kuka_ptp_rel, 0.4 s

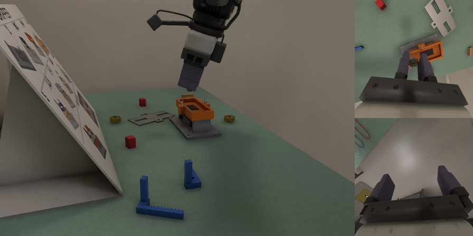R joints 111 11 -87 93 -66 88 22, 446 68 321, -4 14 -99, 88 -46 -10, 94. L joints 103 48 -116 80 -96 73 92, 630 414 118, 17 23 -96, 86 -51 3, 22. Torso joints 257. Base. Camera 28 653 264, 89 -31 -33, -33 -94 1

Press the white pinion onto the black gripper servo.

R: PTP_REL {A1 -0.02, A2 -0.02, A3 0.00, A4 0.08, A5 0.00, A6 -0.05, A7 0.09}
L: PTP_REL {A1 -4.52, A2 -10.44, A3 -0.69, A4 -13.49, A5 1.22, A6 7.06, A7 20.48}
L: GRIP(1.2)
